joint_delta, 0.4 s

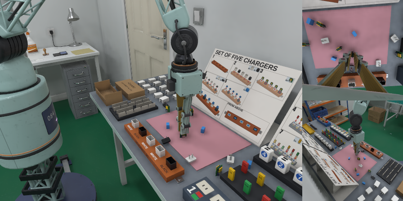R joints 15 45 113 0 22 -28, 717 -185 48, 0 0 -100, 22 -97 0, 13. Torso joints 157. Base. Camera 573 -895 536, 3 89 -45, 100 -6 -5

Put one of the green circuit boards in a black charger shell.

R500478500501522544487 B500500500
